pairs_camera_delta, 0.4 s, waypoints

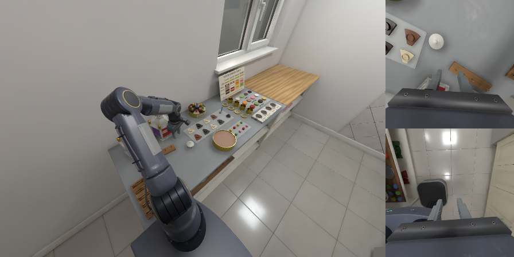R 452 396 288, 0 70 72, 68 53 -51, 35. L -106 41 854, 0 69 72, -49 63 -61, 40. Base. Head 47 46. Camera 796, 0 -69 -72

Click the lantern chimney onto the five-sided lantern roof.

R: position x=+0 y=+0 z=+0 rotation rx=+0.0 ry=-0.1 rz=+0.1 | L: position x=+83 y=+20 z=+42 rotation rx=+0.2 ry=-5.8 rz=-5.6 | base forward=+0 left=+0 turn_left=+0.0 | head pan=-0.1 tilt=+0.0
